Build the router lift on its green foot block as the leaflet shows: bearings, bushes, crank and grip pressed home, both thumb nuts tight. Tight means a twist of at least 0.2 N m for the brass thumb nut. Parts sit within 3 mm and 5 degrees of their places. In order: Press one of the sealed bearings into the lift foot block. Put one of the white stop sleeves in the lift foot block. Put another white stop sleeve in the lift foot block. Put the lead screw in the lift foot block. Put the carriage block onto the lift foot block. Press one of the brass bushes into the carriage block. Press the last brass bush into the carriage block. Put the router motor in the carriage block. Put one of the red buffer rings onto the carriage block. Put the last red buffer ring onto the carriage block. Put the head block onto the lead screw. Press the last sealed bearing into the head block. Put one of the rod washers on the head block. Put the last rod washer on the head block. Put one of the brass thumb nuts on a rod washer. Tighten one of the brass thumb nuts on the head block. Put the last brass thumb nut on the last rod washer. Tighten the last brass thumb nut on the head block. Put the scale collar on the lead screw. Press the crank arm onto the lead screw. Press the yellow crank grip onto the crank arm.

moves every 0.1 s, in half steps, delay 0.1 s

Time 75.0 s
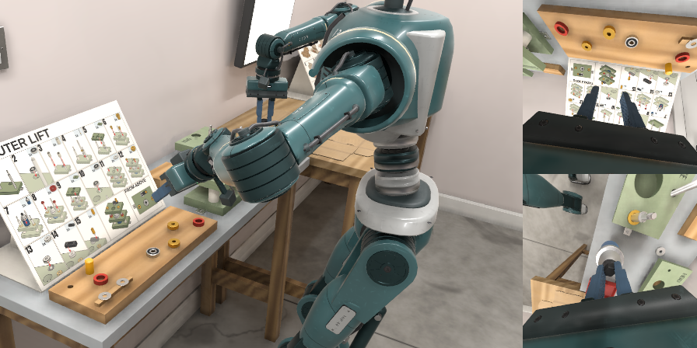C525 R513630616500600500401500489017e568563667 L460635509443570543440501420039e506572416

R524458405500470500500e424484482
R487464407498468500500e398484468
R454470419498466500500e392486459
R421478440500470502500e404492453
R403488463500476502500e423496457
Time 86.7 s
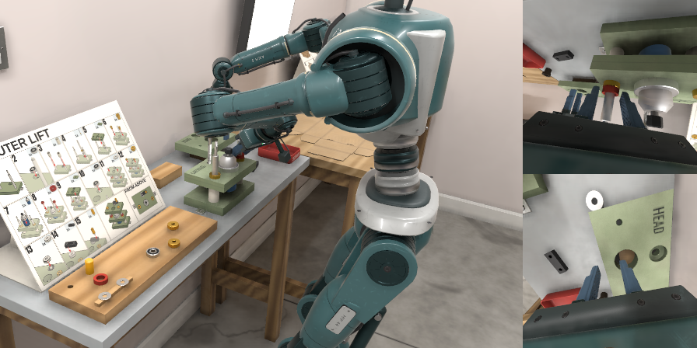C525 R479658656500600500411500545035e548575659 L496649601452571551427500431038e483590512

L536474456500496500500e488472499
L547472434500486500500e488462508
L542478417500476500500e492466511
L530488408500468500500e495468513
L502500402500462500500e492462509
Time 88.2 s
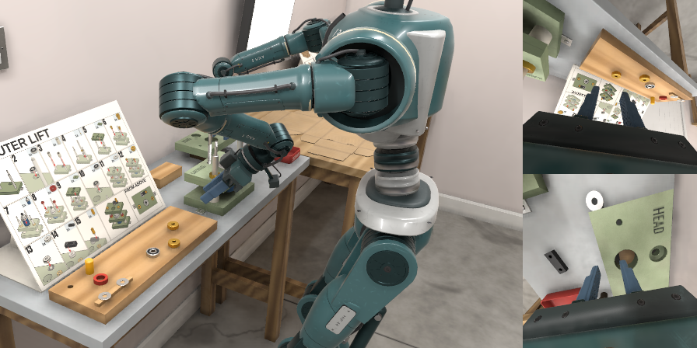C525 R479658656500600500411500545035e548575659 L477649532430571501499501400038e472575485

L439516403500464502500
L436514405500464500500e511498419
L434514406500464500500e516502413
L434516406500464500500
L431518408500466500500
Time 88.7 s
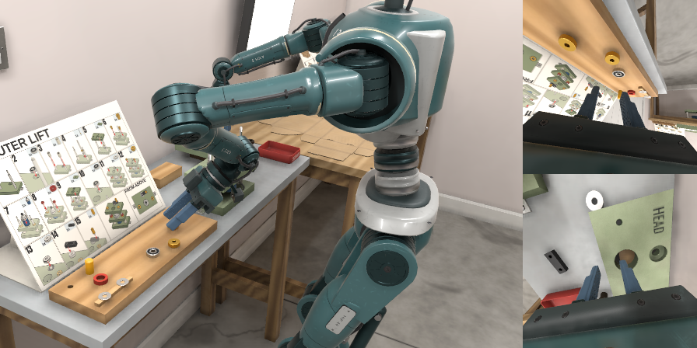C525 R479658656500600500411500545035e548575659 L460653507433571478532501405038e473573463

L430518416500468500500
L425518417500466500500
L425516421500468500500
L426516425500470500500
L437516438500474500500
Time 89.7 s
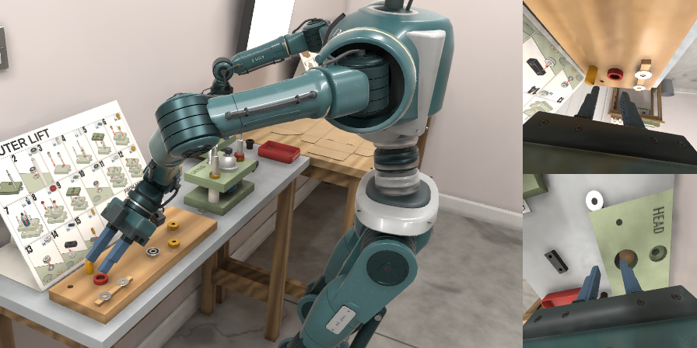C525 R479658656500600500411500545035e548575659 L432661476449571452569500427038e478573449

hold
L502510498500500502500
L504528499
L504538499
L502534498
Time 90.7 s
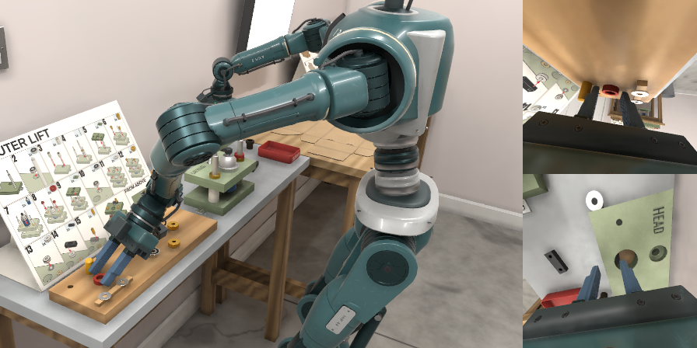C525 R479658656500600500411500545035e548575659 L433668476448571452569500427037e478577451

L500500500
hold
hold
hold
R500514500 L502478502
R500528500 L504454509500504500500
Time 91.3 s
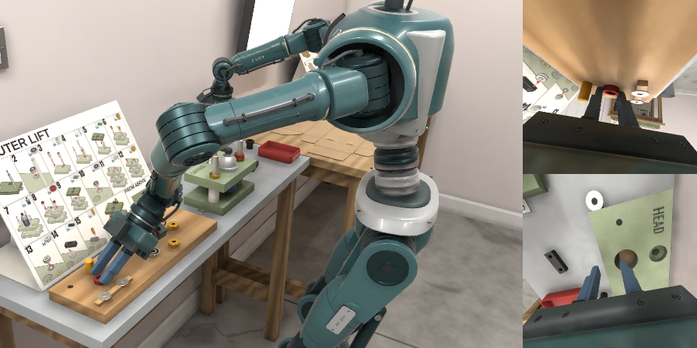C525 R479658656500600500411500545035e548575659 L433668476448571452569500427025e478577451

R500532500 L514438532500516500500
R500526498502498500500 L523434554500526500500
R500522500 L530434570500532500500
R500518500 L531438574498534500500e492464507
R500512500 L533438576498538502500e491464512
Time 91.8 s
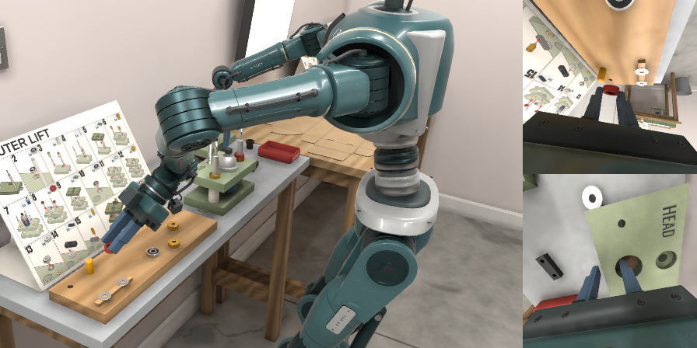C525 R479665656500600500410500544035e547578658 L437653486441571461555501417025e478569448

R500504500500500500465 L533438576500538502500
R500500500 L535442577500536500500
L537444579500536500500
L538450582498536500500
L539454586498538500500
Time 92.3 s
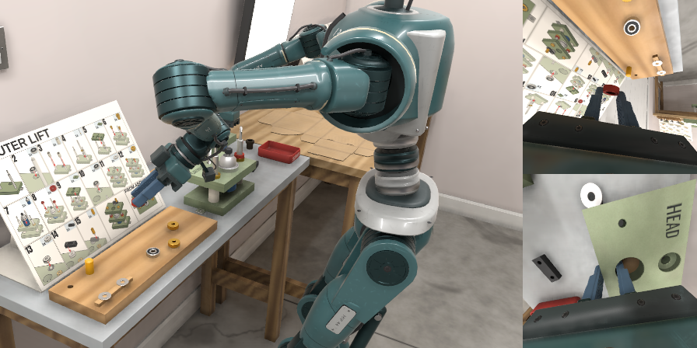C525 R479667656500600500410500544023e546579657 L447636507431570484524501403025e476560451

L541462588500536500500
L545468589500536500500
L550474594500538500500
L551478597500538500500e487482563
L553482599500538500500
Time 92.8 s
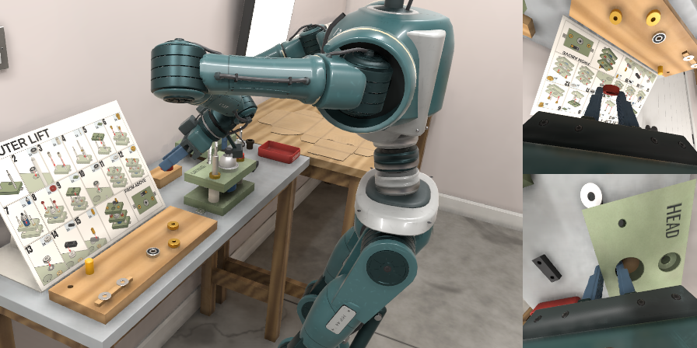C525 R479667656500600500410500544023e546579657 L458626530429570507489500401025e472555463

L553484599500536500500
L555486597500536500500
L557488598500536498500
L556492595500536498500
L551496586500534500500
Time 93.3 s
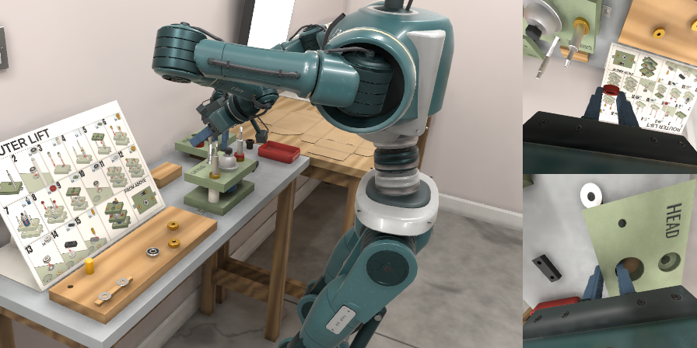C525 R479667656500600500410500544023e546579657 L473622556436570531457500410025e470553483

L538504563500524500500
L524510540500514500500
L511508517502506500500
L504504503
hold
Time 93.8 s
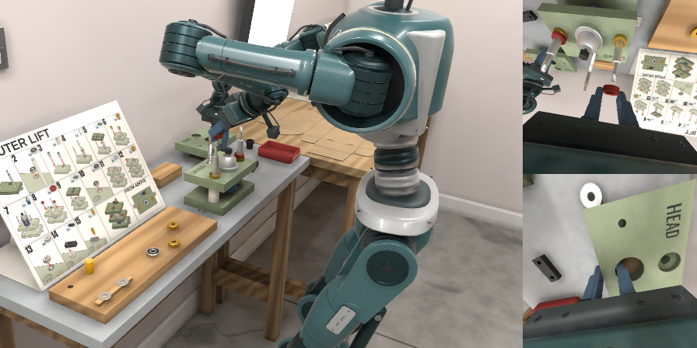C525 R479667656500600500410500544023e546579657 L482623571442570542441500420025e471554494

hold
L496510499
L494522499
L496538499
L498546500500502500500
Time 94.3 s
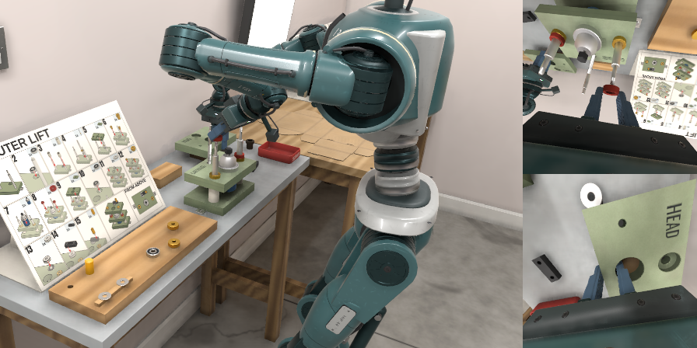C525 R479667656500600500410500544023e546579657 L481625571442570542441500420025e471556493

L500542500
L500528500
L502522500
L500522500
L500526500
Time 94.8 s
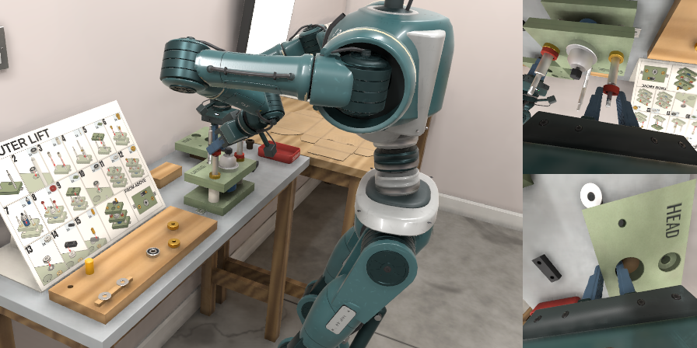C525 R479667656500600500410500544023e546579657 L481635571443570543440500420025e471562495

L500532498
L500542500
L500550500
L500544500
L498528500
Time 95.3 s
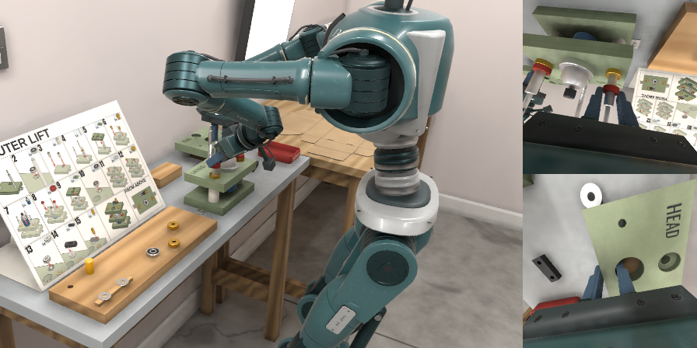C525 R479667656500600500410500544023e546579657 L481645571443570543440500420025e472569496

L500514498
hold
hold
L500502500498500500515
L500502500498500500513
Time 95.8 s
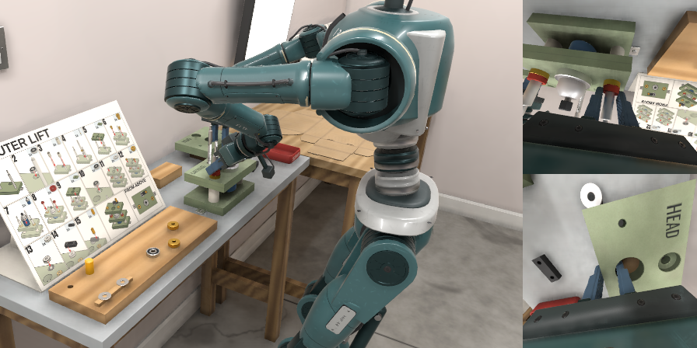C525 R479667656500600500410500544023e546579657 L481648571443570543440500420025e473571497

hold
hold
R500488498 L508494493
R501466496 L522484484
R505440485 L532476464498498498500
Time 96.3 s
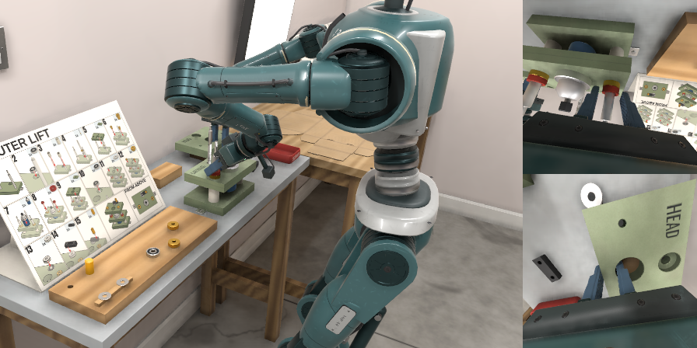C525 R479666655500600500410500544023e547579658 L482648570443570543440500420038e473571497

R514422462 L539478439495494493500
R522416443 L528490416491492486500
R526418434 L508508404486488479500
R528422432 L482520402483486474500
R529422430e516468510 L462526406481484472500
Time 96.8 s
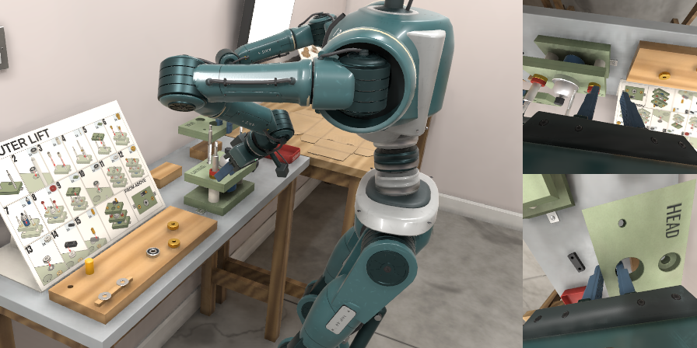C525 R483648645500600501410500544023e553570662 L489645553448578535445500417038e471567486

R529422428e509468506 L449528412483484472503
R527422428e505472503 L444528415485486472500e509476408
R527424428e500474502 L442528416486486470500e520492406
R528428426 L442528418486484470500e522504413
R525442417 L444528419486484470500e523506429
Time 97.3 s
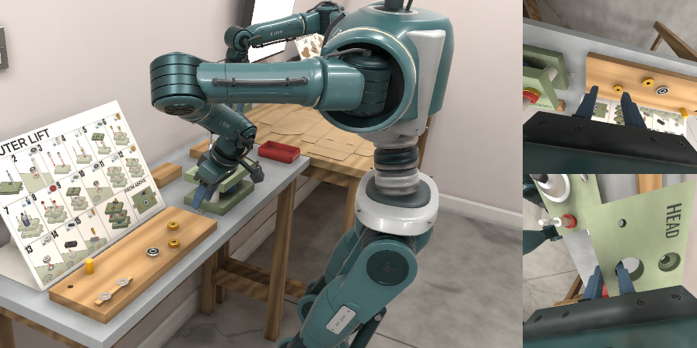C525 R491627626500600501410500544023e555563664 L476652530467593516456500410041e473561461

R520464404 L443526421488486471500e523510441
R512482394 L441524422490488471500e519508457
R506492393 L441524428491488474500e514510470
R500492394500500502500 L449516442492490478500e507506487
R501498396 L466516458493492484500e500502500
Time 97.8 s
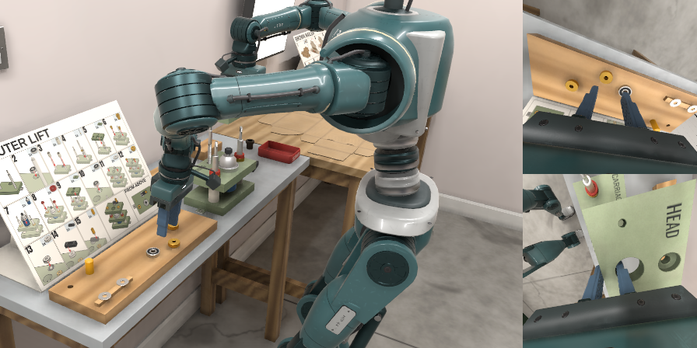C525 R495619601500600501410500544023e543559658 L460659509492600503468500405041e478563446

R501500416 L479506475496496491500e500500500
R502508443 L490502490
R500510471
R500506490
hold
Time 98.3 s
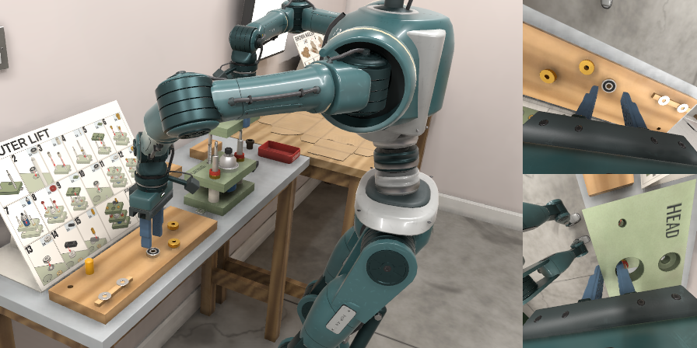C525 R496620582500600501410500544023e529560649 L455661503500600500472500404041e478564446

hold
hold
R500506502502500502500
R500516502
R500522500
R500522500
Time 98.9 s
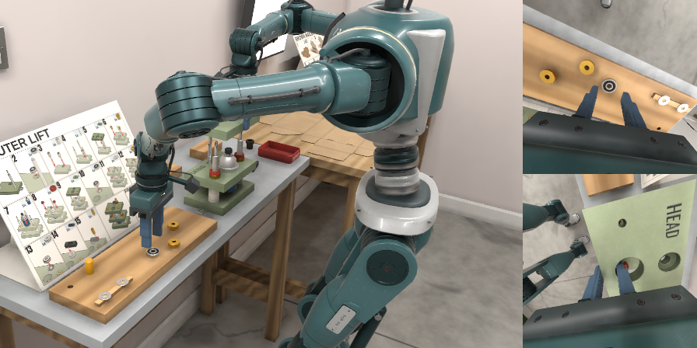C525 R496622582500600501410499544023e529561649 L455661503500600500472500404041e478564446

R500518500
R500514500
R500514500
R500518500
R500526500
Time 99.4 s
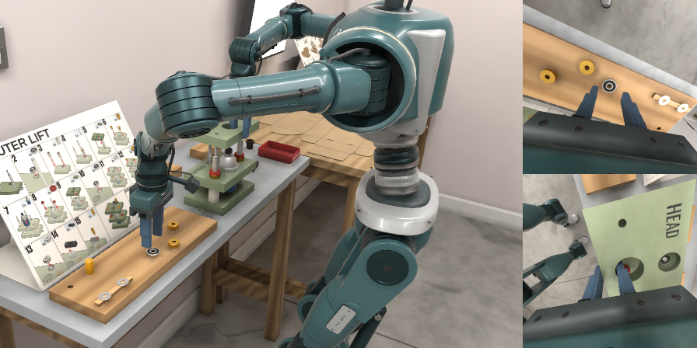C525 R496628582500600501410499544023e529564648 L455661503500600500472500404041e478564446

R500532500
R500530500
R500522500
R500510500
hold
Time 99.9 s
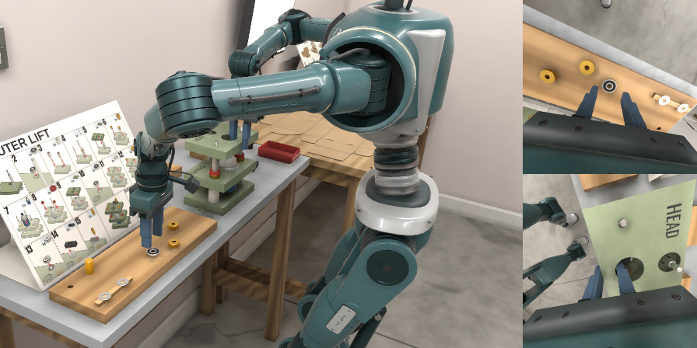C525 R496635582500600501410499544023e529568648 L455661503500600500472500404041e478564446

hold
R500500500500500500515
R500500500500500500511
hold
hold
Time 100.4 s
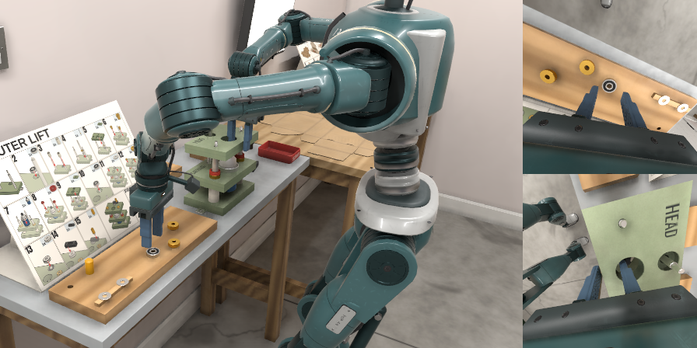C525 R495636582500600501410499544034e529568648 L455661503500600500472500404041e478564446

R500488500 L500506500
R500466502 L502520500
R498448518 L504530501
R498440547 L504528501
R495450574 L502522500
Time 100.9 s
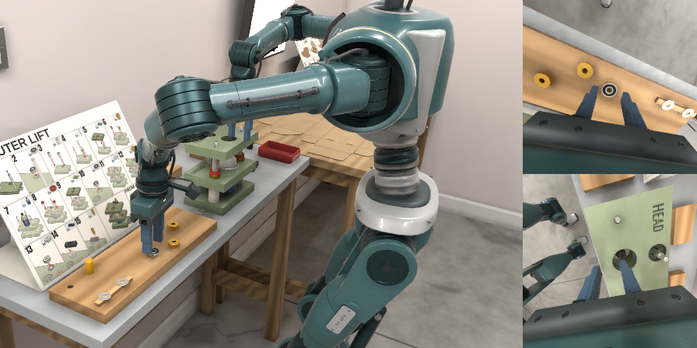C525 R495628585499600501410499544034e530565649 L455666503500600500472500404041e478566447

R485472593 L500518500502498500500
R477492601500500500508 L500514500
R474500603 L500508500500500500500
R474504603 L500502500500500500460
R474508603e539496518
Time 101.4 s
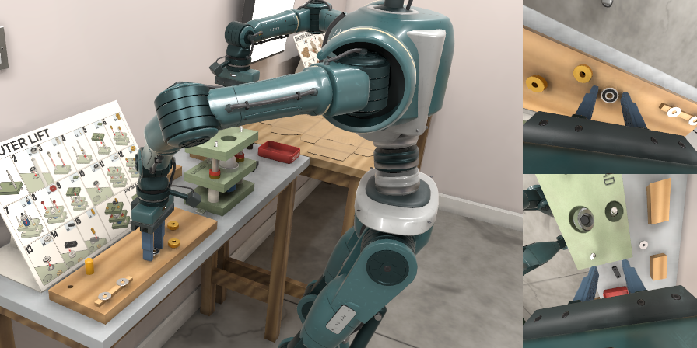C525 R491623610499600500410499544042e545562659 L456669503500600500472500404041e477568448

R476514603e536494516
R477520601
R477528599
R479536598
R482540594
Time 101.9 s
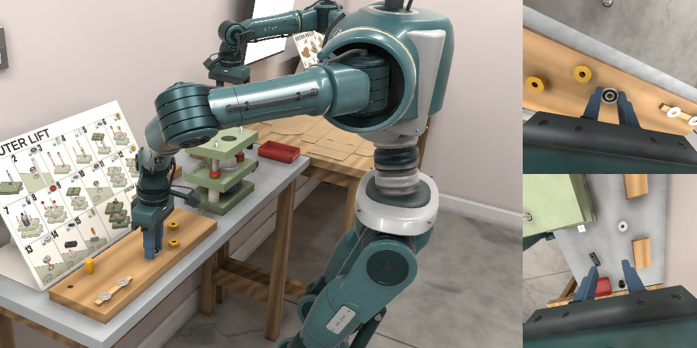C525 R484628637499600500410499544042e554562663 L456669503500600500472500404027e478568448

R483542590
R486536577502500500500
R488526555
R491514531
R495506513
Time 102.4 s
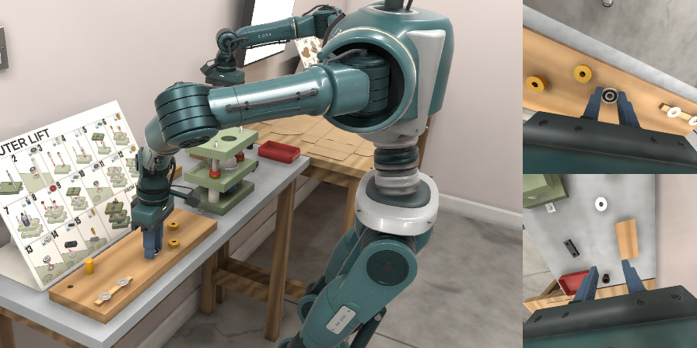C525 R481637657499600501410499544042e554566663 L456669503500600500472500404027e478568448

hold
hold
L499478504
L500456510500502500500
L503440535
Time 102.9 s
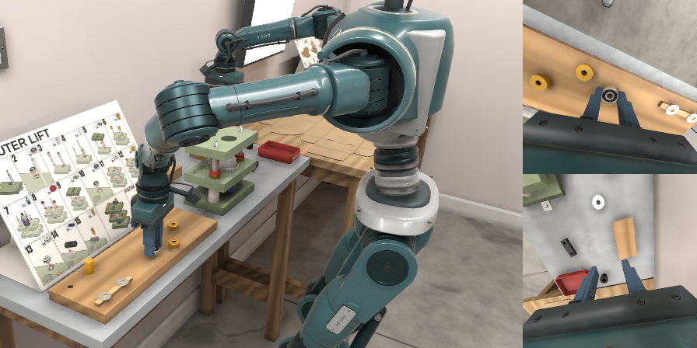C525 R480637658499600501410499544042e554566663 L455666504500600501472500404027e478568448

L506438560500502500500
L508438579500504500500
Re500502500 L509442586500504498500e477472559
L508442588500504498500
L508442588500504500500
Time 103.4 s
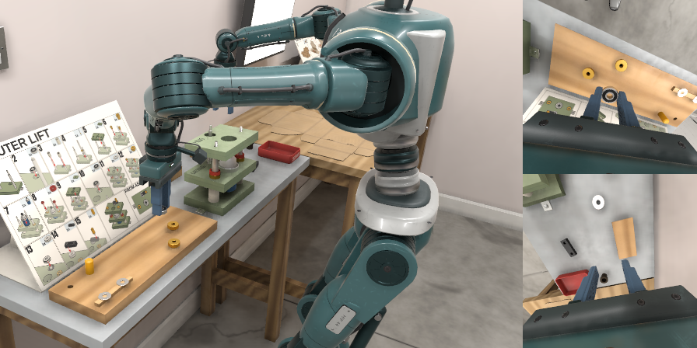C525 R480637658499600501410499544042e554566663 L457650522500600500469500405027e474561456

L510442590500504500500
L510444588500504500500
L514444589500506500500
L518444588502506500500
L525448587502508500500
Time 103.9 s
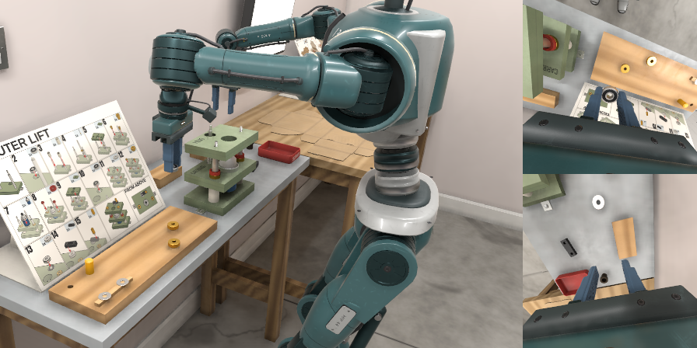C525 R480637658499600501410499544042e554566663 L460635545500600500465500406027e471555474

L529448588500508500500e504474577
L532452589500508500500
L534458589502508500500
L536470591502506500500
L538480594500504500500
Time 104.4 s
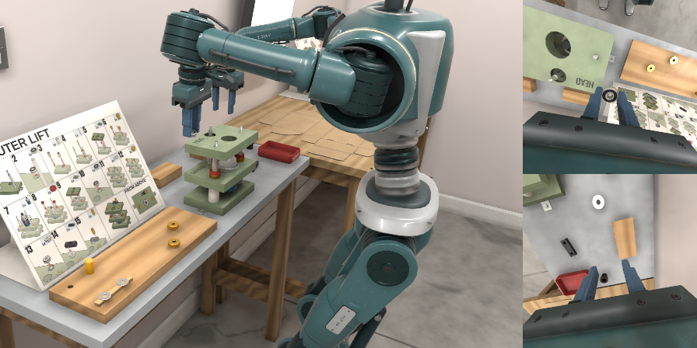C525 R480637658499600501410499544042e554567663 L468622569500600501458501409027e472550494

L540490592500504500500
L537496585
L526504561502502500500
L515512536
L505510515
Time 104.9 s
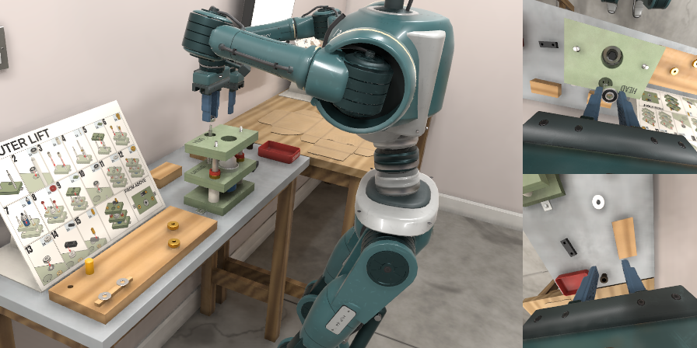C525 R480637658499600501410499544042e554567663 L477621589500600500456501410027e479551515

hold
hold
hold
L498508500498500498500
L498518500497500495500
L500524500
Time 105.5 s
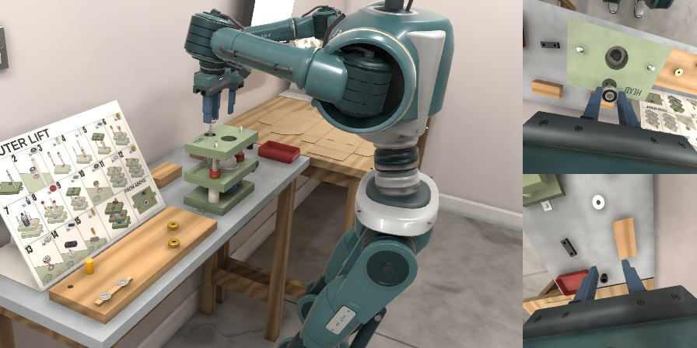C525 R480637658499600501410499544042e554567663 L477623590501600500456501410027e480553517

L500522500
L500514500
L500504500
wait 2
L502500500
L504504503
